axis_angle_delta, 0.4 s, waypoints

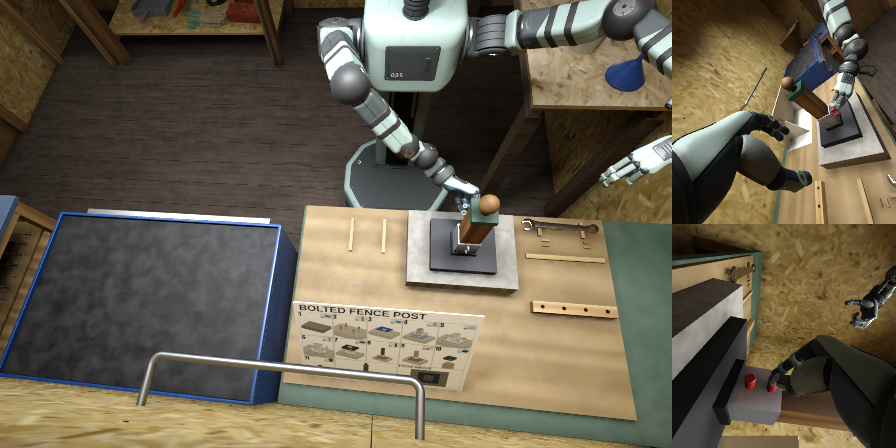R 520 177 163, 82 18 -54, 0 95 33, 0, tips 13 33 105, 15 42 105, 5 36 58, -8 35 51. L 506 435 374, 12 -22 -97, -47 84 -25, 57, tips 12 -5 104, 20 -74 105, 6 -74 105, -9 -33 55. Base. Camera 960 -54 1136, -38 -12 -92, -10 99 -9

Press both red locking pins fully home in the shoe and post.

right position: 0.3 -0.1 -0.1; rotation: -0.68 -0.06 -0.73 0.1; thumb: 0.1 1.7 -0.8; index: 0.3 -1.8 -0.9; middle: 0.0 0.0 -0.3; ring: 0.0 0.0 -0.2
left position: 0.0 0.0 0.0; gripper: 5.7; thumb: 0.0 0.0 0.0; index: 0.0 0.0 0.0; middle: 0.0 0.0 0.0; ring: 0.0 0.0 0.0
